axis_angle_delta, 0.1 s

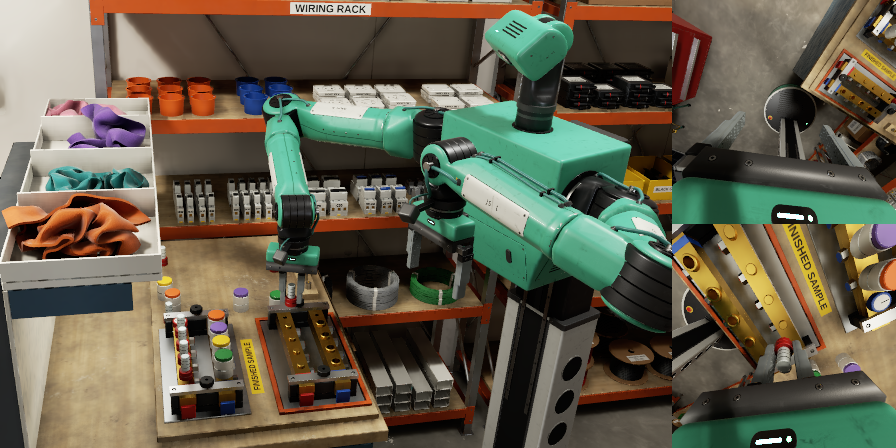R 425 -281 138, 1 0 -100, 78 -63 0, 25. L 400 141 395, 0 0 -100, 0 -100 0, 110. Base. Camera 1224 999 1039, -52 -74 -43, -83 55 6

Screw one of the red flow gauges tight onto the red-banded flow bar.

right position: 1.8 4.3 0.0; rotation: 0.00 0.01 1.00 9.0; gripper: 0.0
left position: 0.0 0.0 0.0; rotation: -0.75 -0.66 0.06 0.1
base: 0.0 0.0 0.0
